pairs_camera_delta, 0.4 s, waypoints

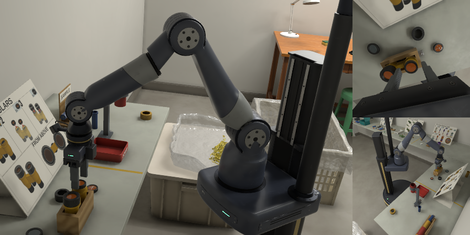R -277 175 1214, -8 91 41, 18 -39 90, 55. Base. Camera 1579, 8 -91 -41

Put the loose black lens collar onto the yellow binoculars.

position x=-50 y=-19 z=+42 rotation rx=-0.4 ry=+5.7 rz=+2.6 | base forward=+0 left=+0 turn_left=+0.0
